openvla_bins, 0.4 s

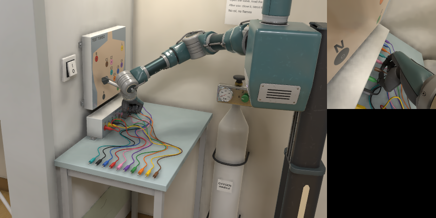R -158 40 1607, -21 90 38, 35 -29 89, 0, tips 17 35 106, 19 56 108, 7 45 63, -10 43 55, -22 42 50. Base. Camera 656, 4 -93 -36

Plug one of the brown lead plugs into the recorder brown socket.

125 128 129 128 128 128 0 128 128 128 128 128 128 128 128 128 128 128 128 128 128 128 128 128 128
